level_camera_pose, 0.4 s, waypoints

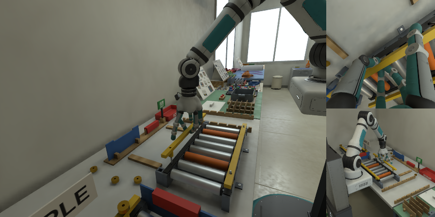R 88 305 619, -1 100 3, 86 2 -51, 13, tips 0 -15 147, 98 -32 142, 7 12 146, -8 12 146, -89 -29 145. Base. Camera 421, -2 31 95, 100 8 0
R522576405499600503586502449013t500500500i500500500m500500500r500500500l500500500 B500500500

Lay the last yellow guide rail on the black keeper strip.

R522577405499600502586502449012t500530478i502499499m497474485r503476486l499500500
